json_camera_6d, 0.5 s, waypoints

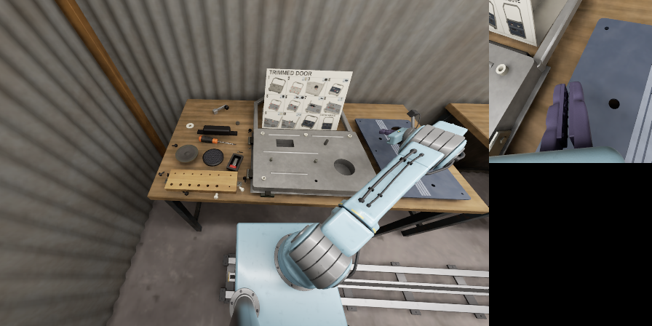R 672 -152 787, -42 -34 84, 88 -39 28, 3. Base. Head 0 55. Camera 665, 0 -57 -82
{"arm": {"position": [0.672, -0.152, 0.787], "rotation": [-0.237, -0.856, -0.460, 0.877, -0.392, 0.278], "gripper": 0.003}, "base": [0.000, 0.000, 0.000], "head": [0.000, 0.961]}

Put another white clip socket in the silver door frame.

{"arm": {"position": [0.496, -0.106, 0.728], "rotation": [-0.620, -0.708, -0.338, 0.532, -0.696, 0.482], "gripper": 0.007}, "base": [0.000, 0.000, 0.000], "head": [0.000, 0.961]}
